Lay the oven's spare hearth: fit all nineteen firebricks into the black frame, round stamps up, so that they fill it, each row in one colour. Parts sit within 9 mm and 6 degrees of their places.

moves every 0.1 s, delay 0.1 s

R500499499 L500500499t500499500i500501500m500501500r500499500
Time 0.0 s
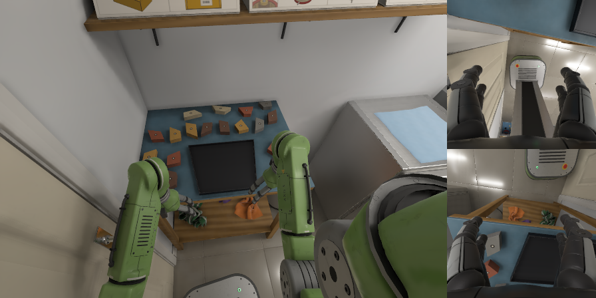C552 R547664330500600500404500473126t518426647i518574647m482574647r482426647e547627257 L459664309500600500596500527126t518574647i518426647m482426647r482574647e452619234

R497499499t500506500i500494500m500494500r500506500 L500499498500498500500t500494500i500506500m500506500r500494500
R492500500t500512500i500489500m500489500r500511500 L500499498500496500500t500488500i500512500m500512500r500488500
R478499502t500511500i500489500m500489500r500511500 L500499495500488500500t500489500i500511500m500511500r500489500
R460498505t500509499i500490499m500490499r500510499 L500499492500477500500t500491500i500511500m500511500r500489500
R448497503t500506500i500489500m500489500r500511500e496496511 L500499489500466500500t500494500i500511500m500511500r500489500
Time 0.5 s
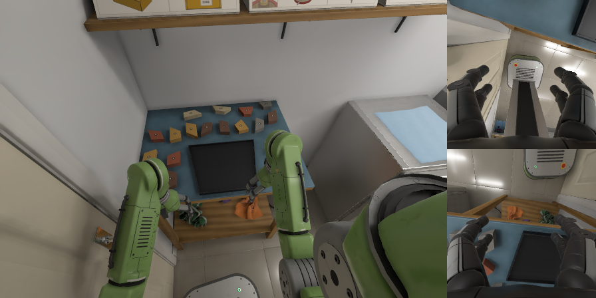C552 R537664331500600500404500473105t518439647i518560647m482560647r482439647e546628259 L459664307500600500589500545105t518560647i518440647m482440647r482560647e452620233

R446497498t500505500i500489500m500489500r500511500e495492506 L500499486500458500500t500495500i500511500m500511500r500489500
R455498489t500505500i500488500m500488500r500512500e498491498 L500499484500453500500t500495500i500511500m500511500r500489500
R470500479t500507500i500489500m500489500r500511500e502493488 L501499484500451500500t500493500i500511500m500511500r500489500
R489500468t500508500i500489500m500489500r500511500e510494474 L501499484500451500500t500492500i500511500m500511500r500489500e499506488
R507501460t500508500i500495500m500495500r500505500e516497462 L501500484500451500500t500492500i500504500m500504500r500495500e499505488
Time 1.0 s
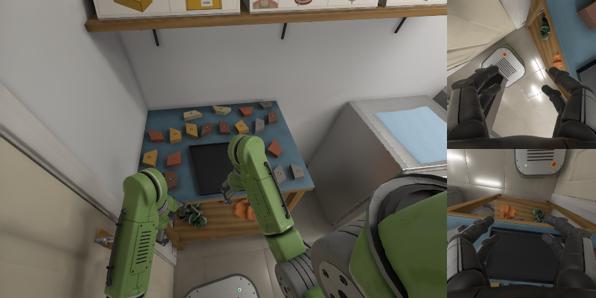C552 R518664323501600500404501473078t518450647i518543647m482543647r482457647e547624255 L459664299500600501525499597077t518550647i518457647m482457647r482543647e452625226

R522502455t500509500i500495500m500495500r500505500 L501500484499451500500t500491500i500505500m500505500r500495500e499503488
R532504452t500509500 L501500484499451500500t500491500
R531503460t500501500i500494499m500494499r500506499e514501454 L501500485499451500500t500500499i500506499m500506499r500494499e499502494
R523502473t500511498i500479496m500479496r500521496 L500501485499451500500t500489498i500521496m500521496r500479496
R512502486t500501500i500499500m500499500r500501500 L500502485500451500500t500498500i500502500m500502500r500498500e498502486
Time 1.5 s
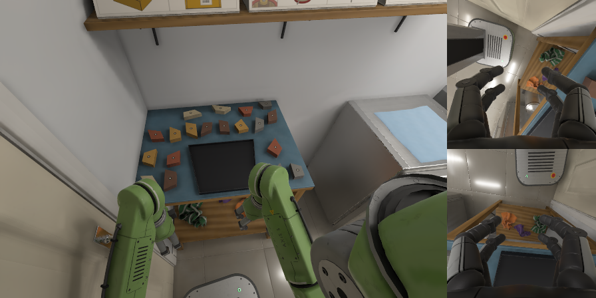C552 R530664304499600501404500473062t518459647i518536646m482536646r482464646e554622236 L459663293500600500446500584062t518542646i518463646m482463646r482536646e450625222

R504501495t500502500i500505501m500505501r500495501 L500502485500451500500t500498501i500495501m500495501r500505501
R501501499 L500503486499451500500t500502501e498502487
L501503486499452500500
Ri500502500m500502500r500498500 L501502486499456500500e498502488
L500501488500462500500r500501500
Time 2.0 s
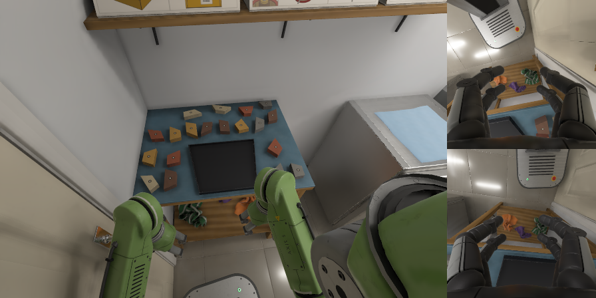C552 R532664301500600500404500473059t518462646i518537647m482537647r482463647e555622231 L460664284500600500400500502059t518538647i518463647m482463647r482537647e449628212

L500502491500472500500
L500501495500484500500
L500500498499493500500
hold
hold
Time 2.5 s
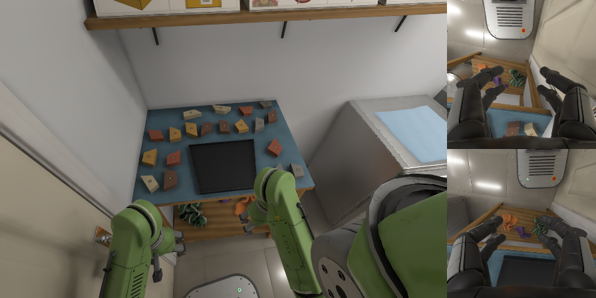C552 R532664302500600500404500473060t518462646i518538647m482538647r482462647e555622231 L460664281500600500404500473059t518538647i518463647m482463647r482537647e449629210

L500501500500500500500
R500505500e499513502 L500505500
R500511500e499519502 L500510500
R500512500e500516501 L500513500
R500507500e501507499 L500508500e499505498
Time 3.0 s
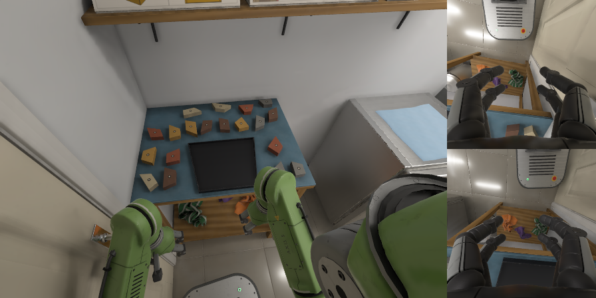C552 R532664302500600500404500473060t518462646i518538647m482538647r482462647e554623232 L460664281500600500404500473059t518538647i518463647m482463647r482537647e449628211

Re500503500
hold
hold
hold
B501500497
B504498489
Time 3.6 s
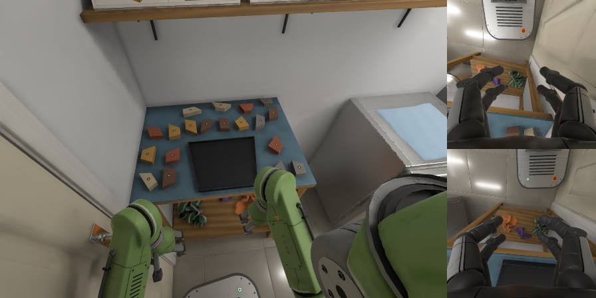C552 R532664302500600500404500473060t518462646i518538647m482538647r482462647e554624232 L460664281500600500404500473059t518538647i518463647m482463647r482537647e449628210

B508496478
B512495467
B515493457
B518491448
B521489440
